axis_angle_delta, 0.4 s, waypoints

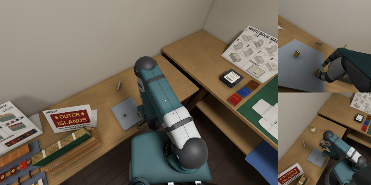R 376 157 53, 21 22 -95, 94 23 26, 13, tips 15 27 125, 15 66 126, 6 44 74. Base. Head -2 58. Camera 9 171 923, 53 -2 -85, -3 -100 0

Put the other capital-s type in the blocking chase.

position: -0.2 0.3 0.0; rotation: -0.68 -0.28 0.68 49.0; gripper: 1.4; thumb: 0.0 0.0 0.0; index: 0.0 0.0 0.0; middle: 0.0 0.0 -0.1
